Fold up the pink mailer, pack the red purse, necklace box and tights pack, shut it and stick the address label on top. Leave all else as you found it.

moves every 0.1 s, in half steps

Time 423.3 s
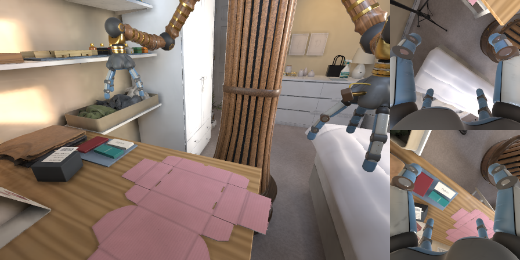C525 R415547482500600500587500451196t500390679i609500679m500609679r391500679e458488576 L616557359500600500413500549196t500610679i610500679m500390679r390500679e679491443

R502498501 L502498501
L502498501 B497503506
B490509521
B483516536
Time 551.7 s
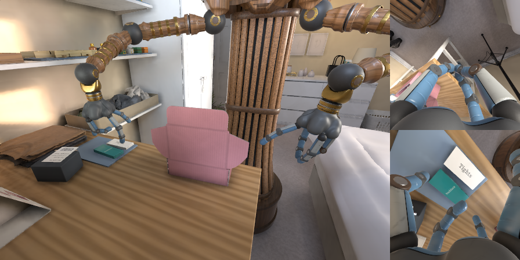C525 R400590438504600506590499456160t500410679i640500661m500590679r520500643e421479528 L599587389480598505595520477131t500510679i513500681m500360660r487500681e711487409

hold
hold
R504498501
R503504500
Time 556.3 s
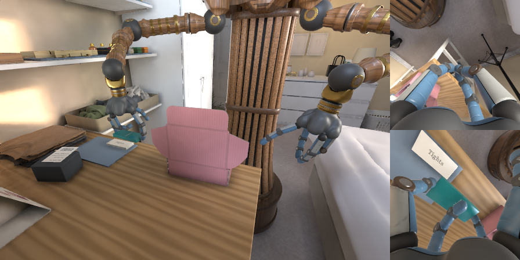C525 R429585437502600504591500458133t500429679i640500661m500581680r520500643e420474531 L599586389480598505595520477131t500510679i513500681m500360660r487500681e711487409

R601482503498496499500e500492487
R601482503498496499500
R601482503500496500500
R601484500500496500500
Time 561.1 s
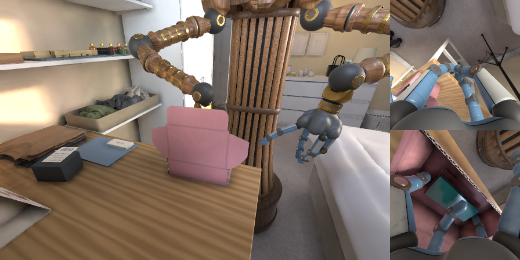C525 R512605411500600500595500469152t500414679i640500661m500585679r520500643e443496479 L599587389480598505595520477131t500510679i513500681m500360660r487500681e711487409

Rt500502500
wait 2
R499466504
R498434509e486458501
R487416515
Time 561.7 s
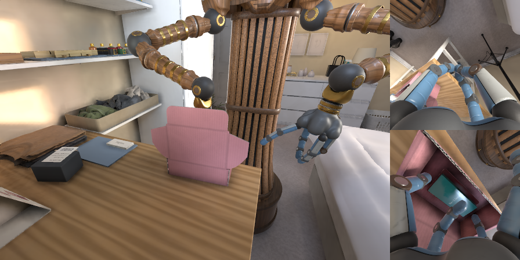C525 R512598411500600499595500469150t500415679i640500661m500585679r520500643e441491480 L599587389480598505595521477131t500510679i513500681m500360660r487500681e711487409

R473418525
R453432533
R435450542
R420470544503502500500e458470570
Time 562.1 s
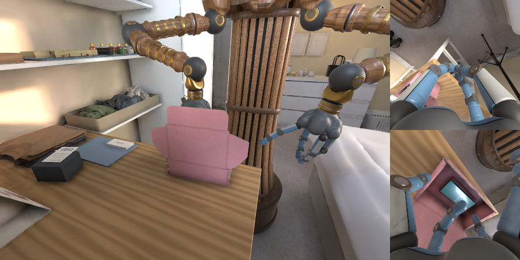C525 R502583418500600499595500469150t500415679i640500661m500585679r520500643e433481490 L599587389480598505595521477131t500510679i513500681m500360660r487500681e711487409

R410486546504502498500e464472569
R404492547504502498500
R406494548
R406494548503504500500e474482576
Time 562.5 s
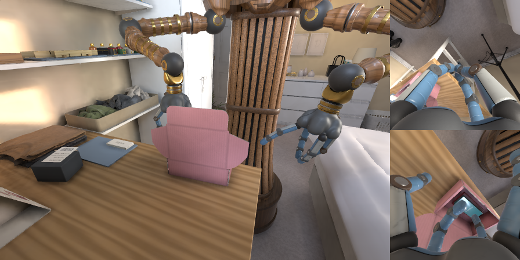C525 R482581428501600501595499468150t500415679i640500661m500585679r520500643e425476508 L599587389480598505595521477131t500510679i513500681m500360660r487500681e711487409

R407494546e480478570
R407494544503502500500e482482569
R405498542503502500500e486484565
R404506538503504500500
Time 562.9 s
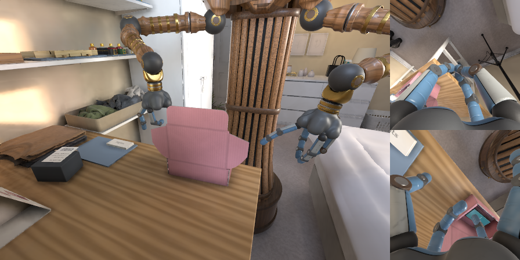C525 R462580438502600503594499466150t500415679i640500661m500585679r520500643e420472525 L599587389480598505595520477131t500510679i513500681m500360660r487500681e711487409

R403512535
R405516534502502501500
R403516533502502501500e497498537
R403516533503504500500e498500533
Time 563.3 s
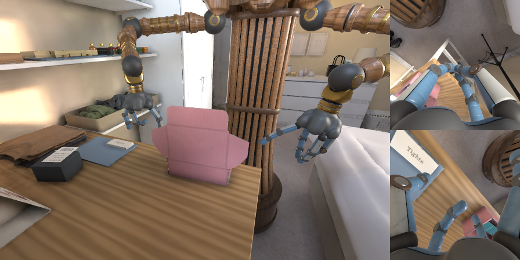C525 R440584445502600504593499465150t500415679i640500661m500585679r520500643e419472536 L599587389480598505595520477131t500510679i513500681m500360660r487500681e711487409

R403516533e499506531
R403516533502502501500e500508524
R404516531502502501500e501508517
R404516531502504501500e501512514
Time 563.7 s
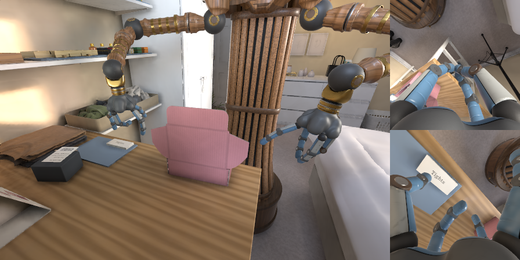C525 R419588452503600506593499463150t500415679i640500661m500585679r520500643e419473543 L599586389480598505595520477131t500510679i513500681m500360660r487500681e710487409

R410514531e501514511
R446508520e500508503
R482500508e500502494
hold
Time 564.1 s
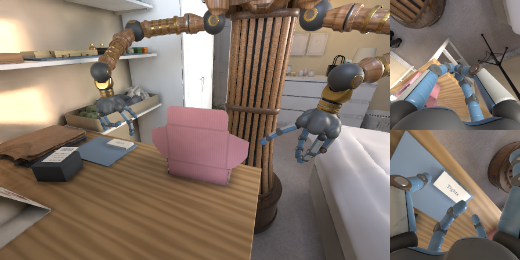C525 R406590457503600506592499462150t500415679i640500661m500585679r520500643e420474545 L599586389480598505595520477131t500510679i513500681m500360660r487500681e711487409

hold
hold
hold
R504498501
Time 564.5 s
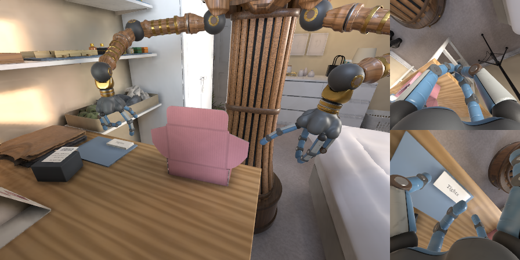C525 R406590457503600506592500462150t500415679i640500661m500585679r520500643e420474545 L599586389480598505595520477131t500510679i513500681m500360660r487500681e711487409

hold
R504496501
hold
hold
hold
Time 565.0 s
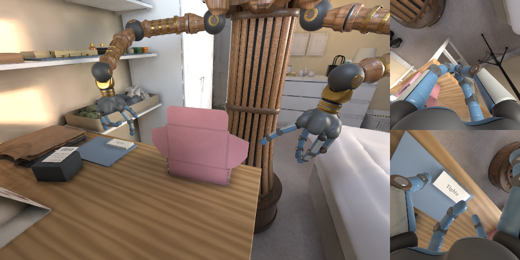C525 R406590457503600506592500461150t500415679i640500661m500585679r520500643e420474546 L599586389480598505595520477131t500510679i513500681m500360660r487500681e711487409

R502532501
R503564503
R504564501
R503542500
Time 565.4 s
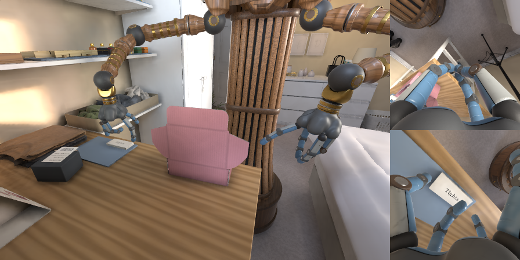C525 R406600457503600506592500461150t500415679i640500661m500585679r520500643e420481544 L599587389480598505595520477131t500510679i513500681m500360660r487500681e711487409

R504528501e503518487
R503520503e502510486
R503518503
R502518501
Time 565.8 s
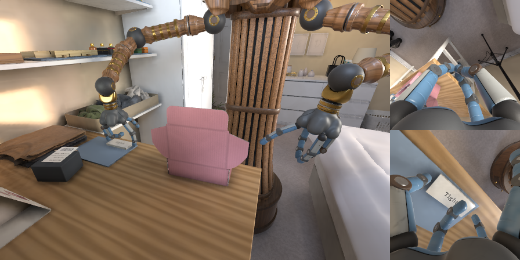C525 R407605457503600506592500461150t500415679i640500661m500585679r520500643e421484542 L599586389480598505595520477131t500510679i513500681m500360660r487500681e710487409

R502510501500498500500
hold
hold
hold
hold
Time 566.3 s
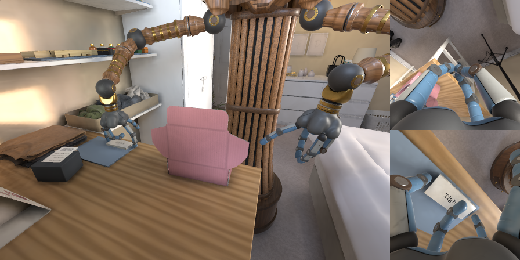C525 R407607457503600506593500462150t500415679i640500661m500585679r520500643e421485542 L599586389480598505595520477131t500510679i513500681m500360660r487500681e710487409

Rt500515500m500483501
hold
Rm500483500
Rt500505500m499483499
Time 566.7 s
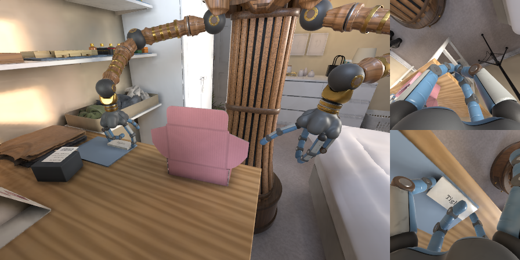C525 R407607457503600506593500462127t500427679i640500661m500573680r520500643e421485542 L599587389480598505595520477131t500510679i513500681m500360660r487500681e710487409

Rt500507500m499483499
Rt500510499
Rt500513499
Rt500515498
Rt500516498
Rt500517497
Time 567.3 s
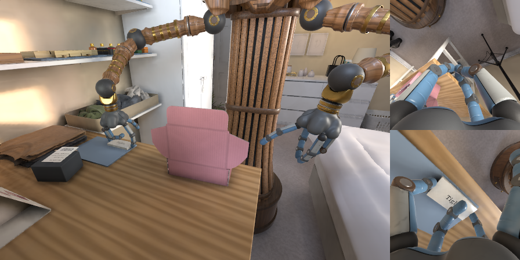C525 R407607457503600506593500462124t500429679i640500661m500573680r520500643e421485542 L599587389480598505595520477131t500510679i513500681m500360660r487500681e710487409

hold
hold
R503478500
R506454500
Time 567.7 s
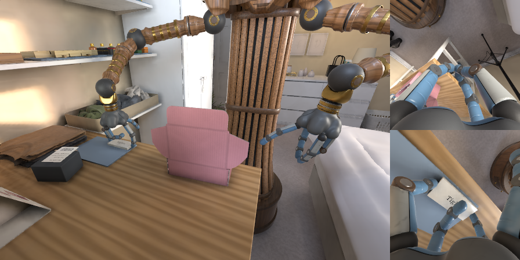C525 R407606457503600506593500462124t500432678i640500661m500575680r520500643e421485543 L599587389480598505595520477131t500510679i513500681m500360660r487500681e710487409

R510432498e493460505
R522424496e493452502
R546432487e495460496
R571448479500498500500e498472487
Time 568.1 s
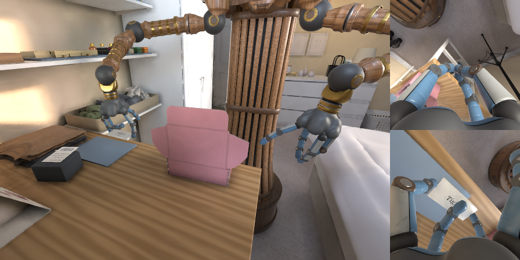C525 R412591455502600506593500462124t500432678i640500661m500575680r520500643e420475545 L599586389480598505595520477131t500510679i513500681m500360660r487500681e711487409

R589464474e498482477
R598476469498498499500e499492470
R603480467498498499500e500498463
R601478469497498500500e501498459
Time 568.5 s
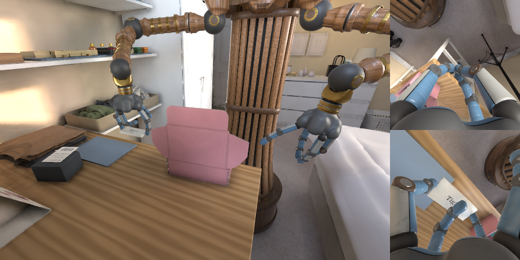C525 R432585448502600505593500463124t500432678i640500661m500575680r520500643e419472539 L599587389480598505595520477131t500510679i513500681m500360660r487500681e710487409

R603480470e502500454
R601480471498498499500e505502446
R601480469498496499500e506502441
R600482467e508504436
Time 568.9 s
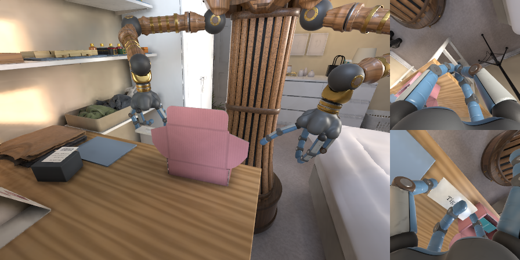C525 R454581441501600504594500465124t500432678i640500661m500575680r520500643e420471529 L599587389480598505595520477131t500510679i513500681m500360660r487500681e710487408

R598486463497498500500
R598492457497496500500
R597498455e521520415
R596500453497498500500e526520412
